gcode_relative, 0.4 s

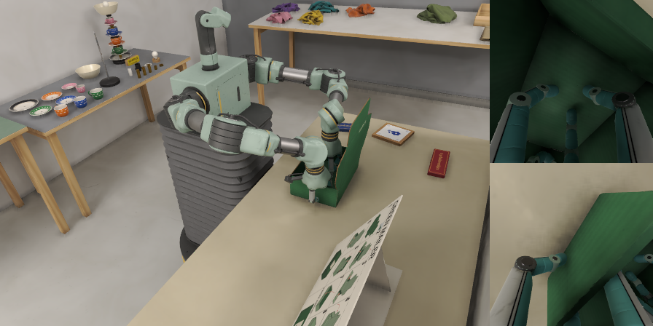R 526 -114 26, -1 27 -96, -5 96 27, 4, tips 0 -16 143, 5 5 142, -4 5 142. L 496 42 18, 0 -1 -100, 46 89 -1, 44, tips 0 29 147, 26 -16 147, -26 -14 147. Base. Camera 904 -1035 878, -49 66 -58, 84 54 -8

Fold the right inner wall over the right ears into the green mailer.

T1 G91 G1 X0.3 Y-0.2 Z-0.1 A-0.5 B-0.3 C0.0 S13.5
T2 G91 G1 X0.7 Y0.1 Z2.0 A0.0 B0.0 C0.0 S8.3
T2 M100 (thumb) 0.0 -16.0 -5.8
T2 M100 (index) -22.1 12.4 -9.0
T2 M100 (middle) 20.0 9.8 -8.5
